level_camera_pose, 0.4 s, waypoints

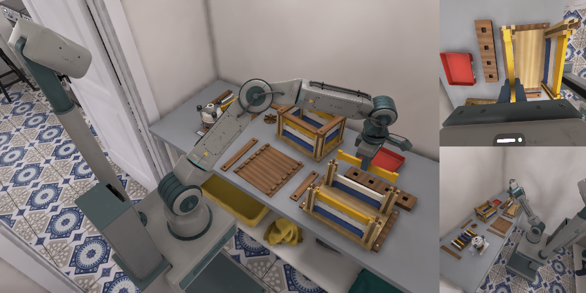R 388 776 653, 1 100 -1, -67 0 -74, 9. Base. Camera 975, -9 69 72, 99 13 0
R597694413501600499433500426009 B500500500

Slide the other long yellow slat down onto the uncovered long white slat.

R597704414503600497433500426000
